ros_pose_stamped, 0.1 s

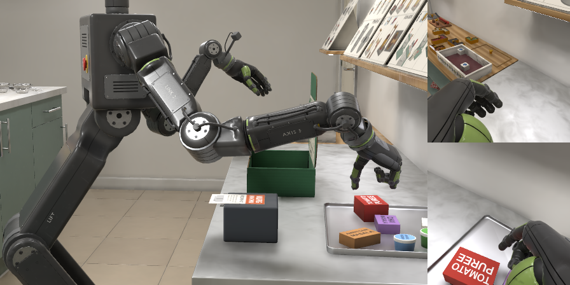R 501 -534 90, 9 41 -91, 98 -22 -1, 47, tips 15 4 124, 15 89 126, 6 44 74, -10 40 66, -22 40 59. L 559 301 230, 41 -53 -74, -79 -61 0, 62, tips 15 -9 125, 21 -85 126, 4 -86 125, -12 -86 122, -27 -88 109. Base. Camera -244 -1741 415, 29 94 -17, 96 -29 0
right_pose: {position: {x: 0.5006, y: -0.5344, z: 0.0905}, orientation: {x: -0.763, y: -0.609, z: -0.165, w: 0.136}}
right_gripper: {position: 0.0471}
right_thumb: {thumb_x: 0.0149, thumb_y: 0.0044, thumb_z: 0.1243}
right_index: {index_x: 0.0148, index_y: 0.0893, index_z: 0.1256}
right_middle: {middle_x: 0.0065, middle_y: 0.0437, middle_z: 0.0742}
right_ring: {ring_x: -0.0102, ring_y: 0.0401, ring_z: 0.0662}
right_little: {little_x: -0.0217, little_y: 0.0395, little_z: 0.0590}
left_pose: {position: {x: 0.5590, y: 0.3008, z: 0.2302}, orientation: {x: 0.838, y: -0.409, z: 0.323, w: 0.159}}
left_gripper: {position: 0.0617}
left_thumb: {thumb_x: 0.0153, thumb_y: -0.0087, thumb_z: 0.1248}
left_index: {index_x: 0.0210, index_y: -0.0853, index_z: 0.1255}
left_middle: {middle_x: 0.0041, middle_y: -0.0855, middle_z: 0.1254}
left_ring: {ring_x: -0.0124, ring_y: -0.0858, ring_z: 0.1217}
left_little: {little_x: -0.0271, little_y: -0.0880, little_z: 0.1091}
base: {forward: 0.0000, left: 0.0000, turn_left: 0.000}

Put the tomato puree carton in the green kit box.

right_pose: {position: {x: 0.5063, y: -0.5410, z: 0.0898}, orientation: {x: -0.771, y: -0.599, z: -0.169, w: 0.134}}
right_thumb: {thumb_x: 0.0149, thumb_y: 0.0045, thumb_z: 0.1244}
right_index: {index_x: 0.0149, index_y: 0.0897, index_z: 0.1255}
right_middle: {middle_x: 0.0065, middle_y: 0.0437, middle_z: 0.0743}
right_ring: {ring_x: -0.0103, ring_y: 0.0403, ring_z: 0.0656}
right_little: {little_x: -0.0210, little_y: 0.0397, little_z: 0.0585}
left_pose: {position: {x: 0.5585, y: 0.3013, z: 0.2304}, orientation: {x: 0.838, y: -0.410, z: 0.323, w: 0.159}}
left_thumb: {thumb_x: 0.0151, thumb_y: -0.0086, thumb_z: 0.1249}
left_index: {index_x: 0.0210, index_y: -0.0852, index_z: 0.1247}
left_middle: {middle_x: 0.0040, middle_y: -0.0849, middle_z: 0.1254}
left_ring: {ring_x: -0.0125, ring_y: -0.0860, ring_z: 0.1217}
left_little: {little_x: -0.0270, little_y: -0.0879, little_z: 0.1091}
base: {forward: 0.0001, left: 0.0000, turn_left: 0.000}
